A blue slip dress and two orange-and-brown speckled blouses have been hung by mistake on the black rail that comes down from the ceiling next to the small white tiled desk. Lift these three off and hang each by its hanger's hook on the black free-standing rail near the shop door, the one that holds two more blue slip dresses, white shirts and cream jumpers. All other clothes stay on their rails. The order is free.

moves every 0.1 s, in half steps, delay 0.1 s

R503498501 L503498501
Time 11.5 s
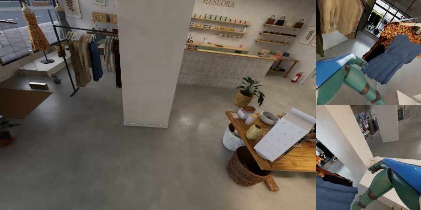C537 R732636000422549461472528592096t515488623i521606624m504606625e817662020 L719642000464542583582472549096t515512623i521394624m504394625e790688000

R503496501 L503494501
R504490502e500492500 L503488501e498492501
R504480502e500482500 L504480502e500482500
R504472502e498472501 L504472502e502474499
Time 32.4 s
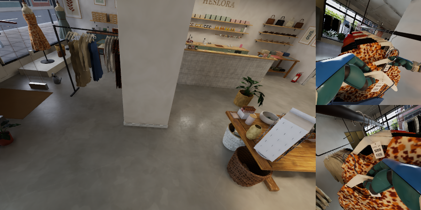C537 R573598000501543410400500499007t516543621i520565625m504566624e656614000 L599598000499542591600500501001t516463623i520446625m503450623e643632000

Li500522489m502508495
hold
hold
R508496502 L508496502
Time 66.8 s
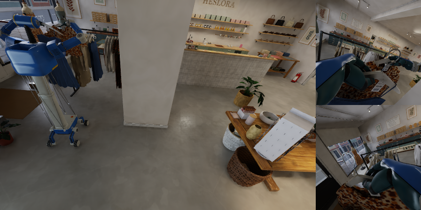C537 R171598797410542493493500600007t518543621i523565625m505566624e268614719 L128598767591542507508500400000t515463623i522446625m504450623e025632717

R509504504500506500500 L480504498500498500500
R515510509500512500500 L466510498500496500500
R523516514500516500500 L451516500503496501500
R531524521500522500500 L434522501501494502500
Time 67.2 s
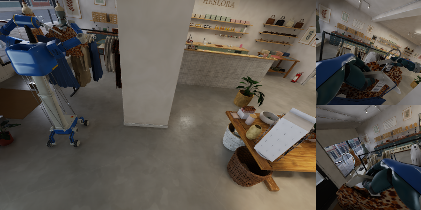C537 R174601800409542499499501600007t518543621i523565625m505566624e269614718 L123600768590542508509500400000t515463623i522446625m504450624e023633714

R536530525502526499500 L420526500501492502500
R543534532502530499500 L407532501501492502500
R548538536501534502500 L400538505501490502500
R551544541501536502500 L400542513501488502500
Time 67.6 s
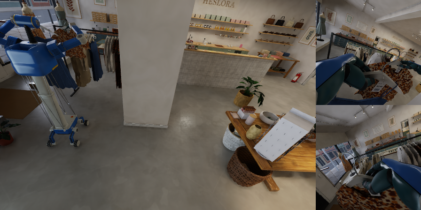C537 R184609808411542519521500598008t518543621i523565625m505566624e272616713 L102608770590542514516500401000t515463623i522446625m504449624e015642696

R552546543500536500500i497477490m500492497 L405546517501486502500
R553544545500536500500 L411550524500482500500
R555546544500538500500 L414554532500478500500i497522488
R554544537500538500500t506523488i500478491 L423556538501476502500
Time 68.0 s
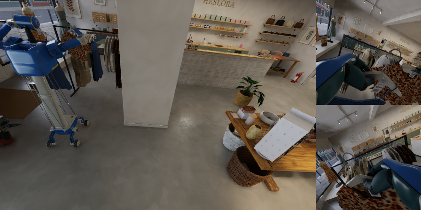C537 R194618818418542539543500590007t517543621i519565625m505566624e273617712 L085618775588542524526500403000t515463623i522446625m504449624e013652689

R552544531500538500500 L427558542501472502500
R550544523500538500500 L431560545501470502500
R550542516502538499500 L435562547501468502500
R547542508502536499500 L436564549501466502500
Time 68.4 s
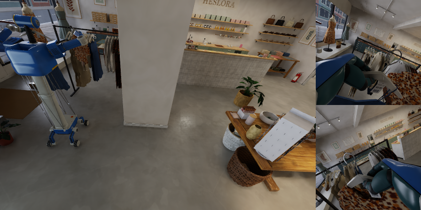C537 R206630826434542562568500573007t517543621i518565625m505565623e273619714 L067633788580542543547500412000t515463623i522446625m504449624e013663683

R546542502500536500500 L436562549502466499500
R545542496500536500500 L438562548502466499500
R544542492501536502500e496504512 L441560546501466502500
R543544490500536500500e495502515 L449556539501466502500
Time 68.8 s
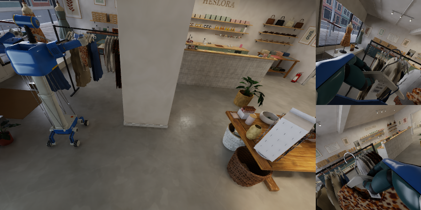C537 R215638827449542575583500556007t517543621i518565625m505565623e273621715 L055646798569542559565500424000t515462623i522446625m504449624e014667681

R542542488500538500500 L456552532501466502500t504475489m501510495
R544544487500538500500 L466550525501464502500
R543542490500536500500 L474544519501462502500
R539538490500532500500 L483540511500462500500
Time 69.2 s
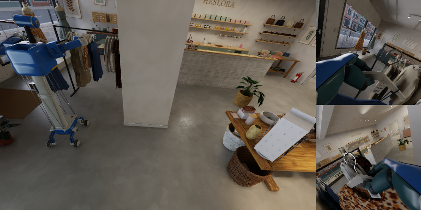C537 R226650826474542587596500529007t517543621i518565625m505565623e272623719 L044659807550542576583500445000t515462623i522446625m504448625e016675685

R535534492500528500500 L490538506500462500500
R530528491500524500500 L494536501501460502500
R524520492498520501500t504523488m500494498 L496532500501460502500
R517512494500514500500 L494534499501460502500m501511493
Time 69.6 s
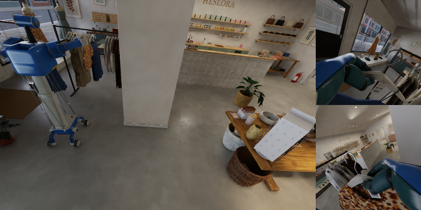C537 R232656826490542590599500512007t517543621i518565625m504565623e271625723 L041668809528542586595500470000t515462623i522446625m504448625e021685691

R513508494500508500500 L494536501501462502500e525530541
R506502494500504500500 L494532501501464502500t504475489m500512492
L496528500500468500500m498515490
L497522499498474501500
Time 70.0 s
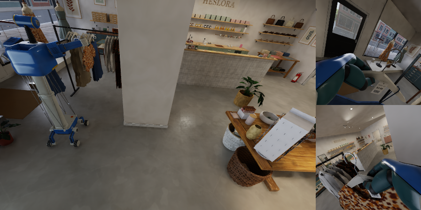C537 R234658826493542590600499508007t516543621i518565625m504565624e270626724 L039676810505541591600499495000t515462623i522446625m504449624e027691698

R501494494501500502500 L497516499499478503500t504475489m501509494
L498510497501484502500m501507496
L498506497500490500500
Lm500510494
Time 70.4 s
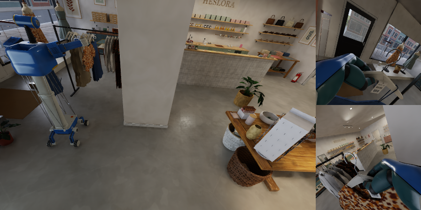C537 R234658826493542590600500507007t516543621i518565625m504565624e270626724 L038679811495541591600500506000t516462623i522446625m505450623e030693701

L500496496498498501500i497523488m501508495
Lm500509495
Lm499512493
Lm499510494
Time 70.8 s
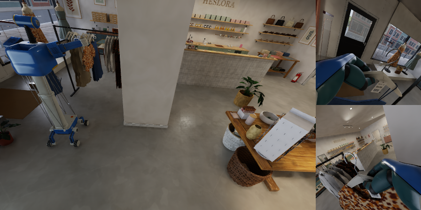C537 R234658826493542590600500507007t516543621i518565625m504565624e270626724 L038680811493542590600500507000t516463623i521446625m505450623e030694702

Lm501507496
Li498524487m502502498 B502500500
B506500500
Lm501506496 B513501499
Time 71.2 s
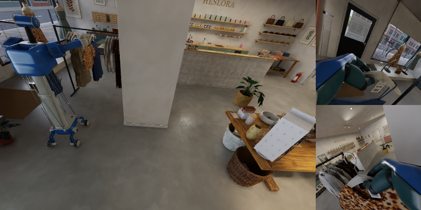C537 R234657826493542591600500507007t516543621i518565625m504565624e270626725 L038679812493542591600500507000t516463623i521445625m504451623e030694704

B521502498
B529502498
B535502497
Rt504524488 B542503497
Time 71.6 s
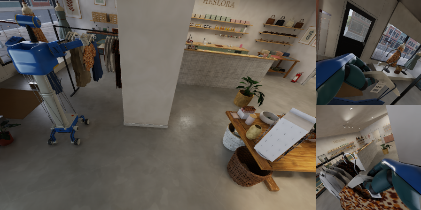C537 R234657835494542591600500507007t516543621i518565625m504565624e269626733 L037679821494542591600500507000t516463623i521446625m504451623e029694712

B547504496
B553504496
B558504496
B562504495
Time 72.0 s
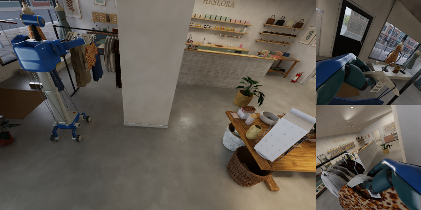C537 R232658856495542591600500506007t516543621i518565625m504565624e267626751 L036679845495542591600500506000t516463623i521446625m504451623e027694733

B565504494
B567504495
B569505495
R501496494 B572505494
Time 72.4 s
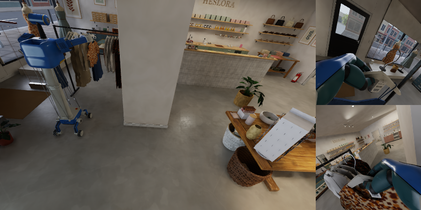C537 R231658887496542591600500504007t516543621i518565625m504565624e264626784 L035680879496542591600500504000t516463623i521446625m504451623e024694771

B572505494
B572505495
B570505495
B568505494
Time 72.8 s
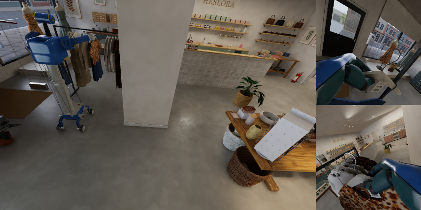C537 R231658917498542591600500502007t516543621i518565625m504565624e262626813 L034680913498542591600500502000t516463623i521446625m504451623e021694804

B566504495
B564504495
B560504495
L503494493 B554504496
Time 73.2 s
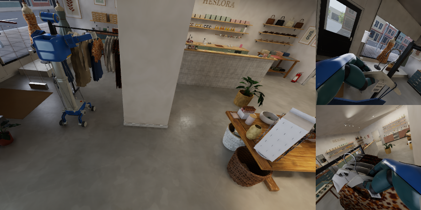C537 R231658943499542591600500501007t516543621i518565625m504565624e261626839 L034680942499542591600500501000t516463623i521446625m504451623e020694833

B549503496
Rt504524487i503478491m500494498 B543503497
B537503497
B531502497
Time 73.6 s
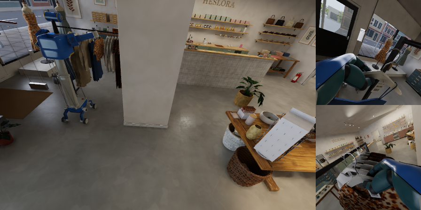C537 R231658962500542591600500500007t517543621i522565625m504566624e260626857 L035680962500542591600500500000t516463623i521446625m504451623e019694854

Ri499479492 B524502498
B516501499
Lt502475489 B509501499
hold
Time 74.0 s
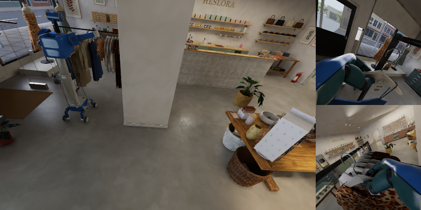C537 R231658969501542591600500499008t516543621i523564625m504567624e259626863 L035680970501542591600500499000t516463623i521446625m504451623e018694861

hold
hold
hold
hold
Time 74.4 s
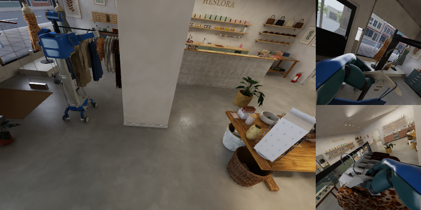C537 R231658967501542591600500499008t516543621i523564625m504567624e259626864 L035679969501542591600500499000t516463623i521446625m504451623e018694862

hold
hold
hold
hold
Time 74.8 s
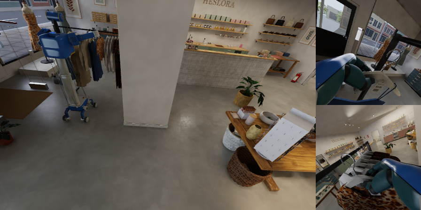C537 R231658969501542591600500499008t516543621i523564625m504567624e259626864 L035680970501542591600500499000t516463623i521446625m504451623e018694862

Rt505524487m500492497
hold
hold
hold
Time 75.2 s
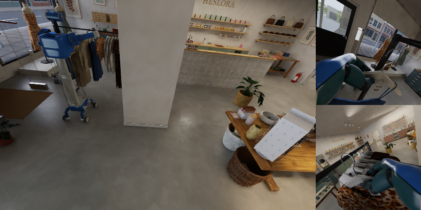C537 R231658968501542591600500499008t517543621i523565625m504567624e259626864 L035680970501542591600500499000t516463623i521446625m504451623e018694862

hold
hold
R500494504 L500490519
R501490516 L502486546500498500500
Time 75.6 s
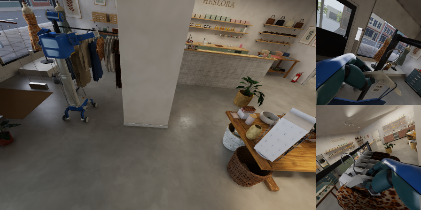C537 R231658968501542591600500499008t517543621i523565625m504567624e259626864 L035680970501542591600500499000t516463623i521446625m504451623e018694862

R502488529t505525486 L504482571
R504488540500498500500 L504484589498498501500e535478572
R504488545 L502486595e538472573
R504486545 L501490596e543472570
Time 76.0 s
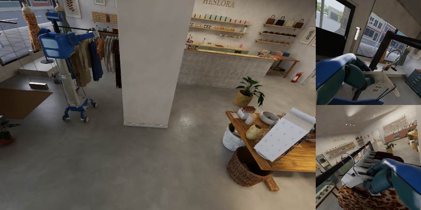C537 R232656977500542591600500500008t517543621i523565625m504567624e257627869 L035677990499543590600500501000t515463623i521446625m504451623e026690878

R504484540 L500492592e548472567
R500484535502498499500 L500490587e549468564
R501484528 L499478571e545464557
R500488519 L498462550e536462546
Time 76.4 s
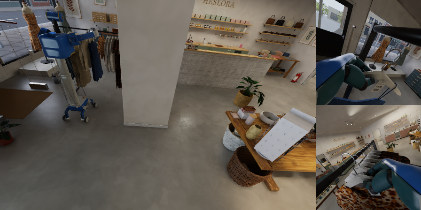C537 R232655986499543591600500501008t517543621i523565625m504567624e254627874 L035677999499543590600500501000t516463623i521446625m504451623e034685888

R501490506 L499438524e521460534
R501492497 L499422503e509460525
L498424489e502464518
Rt506525486 L498440489
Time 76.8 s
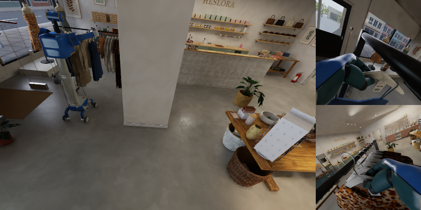C537 R233654989499542591600500501008t517543621i523565625m504567624e253627876 L035663999499543590600500501000t516463623i521446625m504450624e038676896

L499464491
L499484494
hold
hold
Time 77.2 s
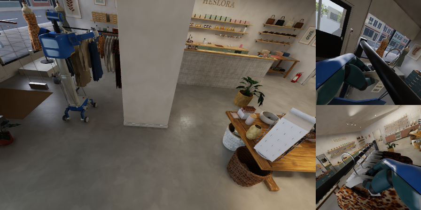C537 R233654988499542591600500501008t518543621i523565625m504567624e253627876 L035659999499543590600500501000t515463623i521446625m504451623e038674897

hold
hold
L500492493
R497492492 L499492494
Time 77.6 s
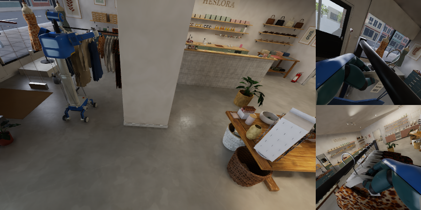C537 R232654988499542591600500501008t518543621i523565625m504567624e253627876 L035659999499543590600500501000t515463623i521446625m504451623e038674897

hold
hold
Rt506525486i497478491
hold
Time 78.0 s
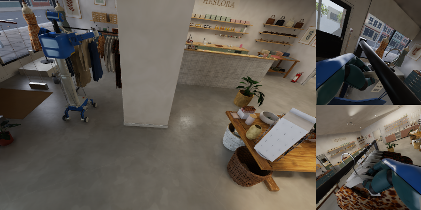C537 R232654988499542591600500501008t518543621i523565625m504567624e253627876 L035659999499543590600500501000t516463623i521446625m504451623e038674897

R498496501 L500488488
R498496513 L497476480
R498496523 L497470472501500502500
R497494530 L498476466
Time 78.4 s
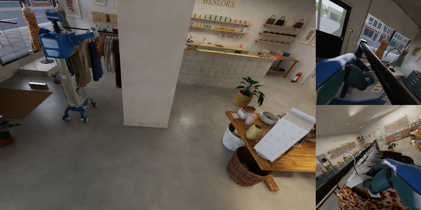C537 R232654991499542591600500501007t518543621i521565625m504566624e252628877 L035657999499542591600500501000t516463623i521446625m504451623e037674896

R496494528 L498486463
R498496523501500502500 L500496465
R499502517 L500502469
R501510513 L500508474
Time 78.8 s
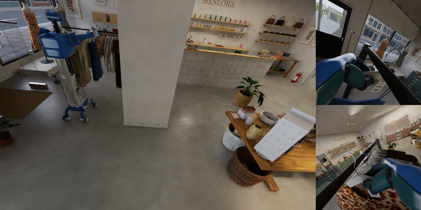C537 R232654998499542591600500501007t518543621i521565625m504566624e249629882 L035655999499542591600500501000t515463623i521446625m504451623e034675893

R501514509 L501512478
R501516509 L501516478e491510489
R501516509 L502516480t502475489i497525486e491508489
R500516507 L500518481
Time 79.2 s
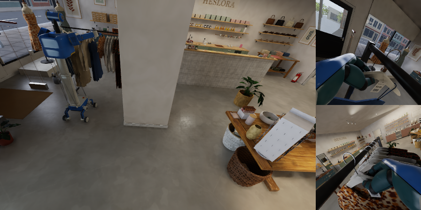C537 R232658999499542591600500501007t518543621i521565625m504566624e247631885 L035659999499542591600500501000t515463623i521446625m504451623e032678890

R499518503 L498518485
R501518497 L499518491i497524487
R500516493 L501516494
R499514491 L502514496
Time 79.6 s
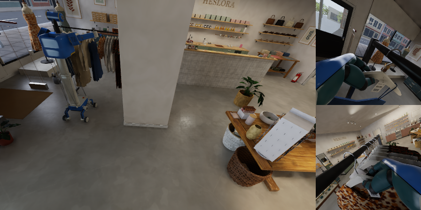C537 R232663999499542591600500501007t518543621i521565625m504566624e246633886 L035664999499542591600500501000t515463623i522446625m504451623e031681888

R500508493 L500508496
R500502493 Li498525486
Rt504525486 L500500496
hold
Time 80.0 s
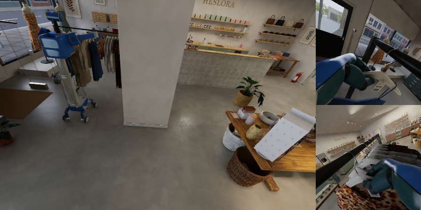C537 R232665999499542591600500501007t518543621i521565625m504566624e246634886 L035666999499542591600500501000t515463623i521446625m504451623e031682887

hold
R499500498t502513494i499489497m500497499 L498500497500498500500t500487495i499513494m500503498
Rt501500500i500499500m500499500 Lt499500500i500501500m500500501
Rt500498500i500502500m500502500 Lt500502500i500498500m500498500
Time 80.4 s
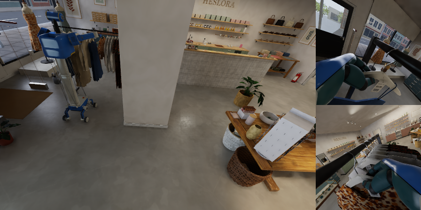C537 R232665999499542591600500501008t518543621i521566625m504566624e246634886 L035666999499541591600500501000t516463623i522445625m504451623e031683887

Rt500496500i500504500m500504500 Lt500504500i500496500m500496500
Rt499485501i500509500m500510500 Lt500510500i500489499m500487500
Rt498481502i500510500m500510501 Lt500518501i500483500m500480501
Rt498485502i500504500m500505501 L500496496t500514501
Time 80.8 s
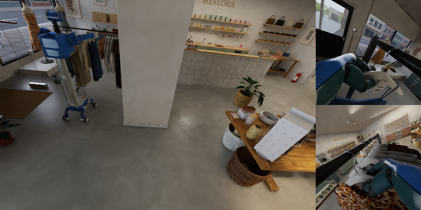C537 R232665999499542591600500501031t517529623i521575626m504575625e246635886 L035666999498542591600500502023t515474624i522434625m504438624e031683887

Ri500498500m500498501 Lt500506501i500493501m500489501
Rt499497501
Lt500498500
hold
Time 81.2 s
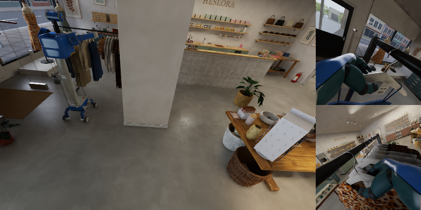C537 R232665999499542591600501501037t516521624i521573626m504574626e246634886 L035666999498542591600500502038t515481625i522427626m504427625e031683887

hold
hold
Rt499500500
hold
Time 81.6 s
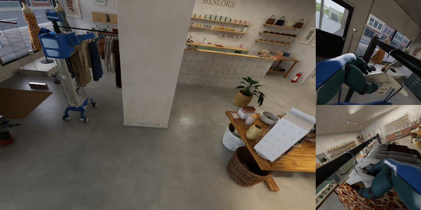C537 R232665999499542591600501501037t516521624i521573626m504573626e246634886 L035666999498542591600500502037t516479624i522427626m504427625e031683887

R499498498 L500498500
R500498500
hold
hold
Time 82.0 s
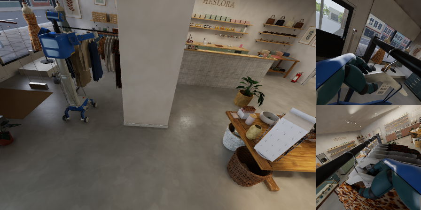C537 R232665999499542591600501501037t515521624i521573626m504573626e246635887 L035666999499542591600500501037t516479624i522427626m504427625e031683888

hold
hold
R500496496
R500494493t500488500i500511500m500511500 L499496494
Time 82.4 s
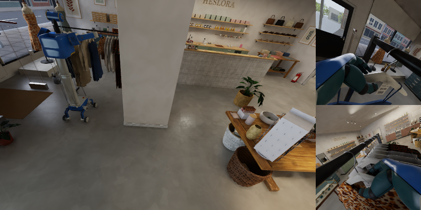C537 R232665999499542591600501501037t515521624i521573626m504573626e246635887 L035666999499542591600500501037t516479624i522427626m504427625e031683888

R500490488t500481500i500519500m500518500 L501492490
R499484479 L501486483500502500500
R500478469 L500480474
R500470458 L498472463
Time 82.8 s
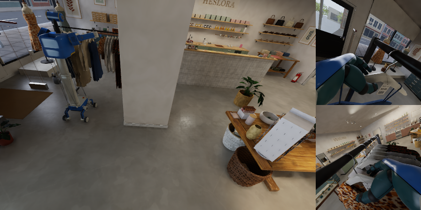C537 R232663999499542591600500501073t515503625i521591626m504591626e248633884 L035665998499542591600500501037t516479624i522427626m504427625e030683886

R500462446 L498466452e479492485
R502454431 L500460439e474490481
R501446417 L500452427e472492477
R500440413500498500500 L501448422e474492476
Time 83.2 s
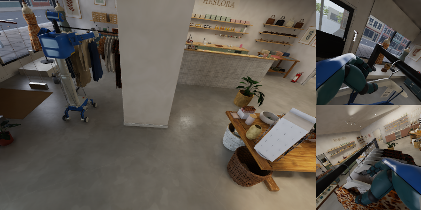C537 R232656988499542591600500501074t515502624i521592626m504591626e252630878 L035658988499542591600500501037t515479624i522427626m504427625e026682883

R498436417500494500500 L500448420e475490478
R493432431500486500500 L501456433e481490484
R490432450499476498500 L501470452e486492490
R487430468500468500500 L499482475
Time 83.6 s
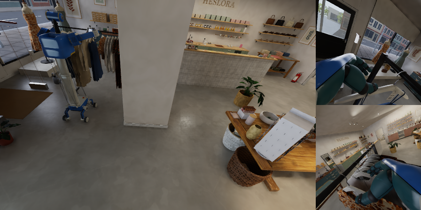C537 R231643972493542591600500508075t515502624i521592626m504591626e259624864 L035649973499542591600500501037t515479624i522427626m504427625e020680878

R487430475500464500500 L499492491
R486430478500462500500
R484428477498462501500
R484426474500464500500
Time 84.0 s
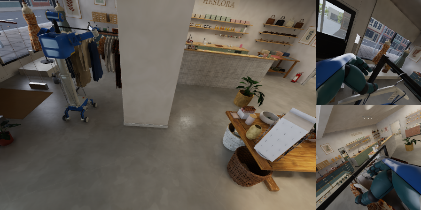C537 R226627967467542584593500537075t515502624i521592626m504591626e263620848 L035648972499542591600500501037t515479624i522427626m504427625e019679877

R483426473500464500500
R483428473500462500500
R483426476500462500500
R484428477500462500500
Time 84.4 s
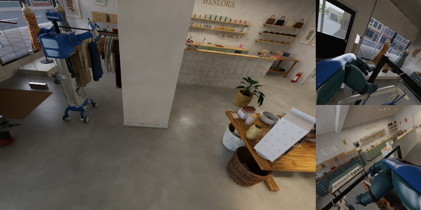C537 R222612961445542572580500560075t515502624i521592626m504591626e263618841 L035648972499542591600500501037t515479624i522427626m504427625e019679877

R482428478500462500500
R483428480500464500500
R482428478500464500500
R481428477500462500500
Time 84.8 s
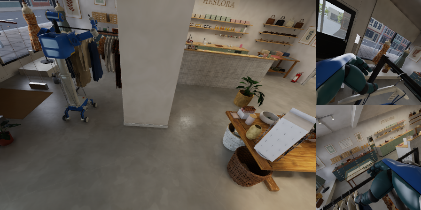C537 R218599958430542558564500577075t515502624i521592626m504591626e263617840 L035648972499542591600500501037t515479624i522427626m504427625e019679877

R478428476500462500500e489482528
R479428478500462500500
R478426476502462499500
R477430479502462499500
